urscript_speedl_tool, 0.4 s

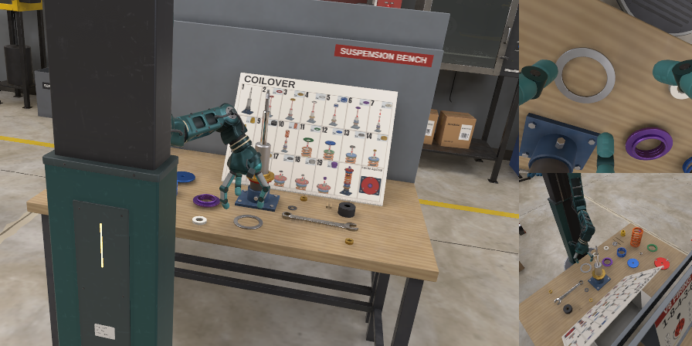R 2 606 1292, 0 100 0, -95 0 30, 94, tips 0 -55 153, 48 27 152, -48 28 152. Base. Camera 692, 3 37 93, 100 -9 0

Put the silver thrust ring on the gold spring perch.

speedl(in_tool([0.001, 0.001, 0.080, 0.00, 0.00, 0.00]), a=5)
rq_move(93)
set_thumb([0.000, 0.000, 0.000])
set_index([0.000, 0.000, 0.000])
set_middle([0.000, 0.000, 0.000])
set_base([0.000, 0.000, 0.000])
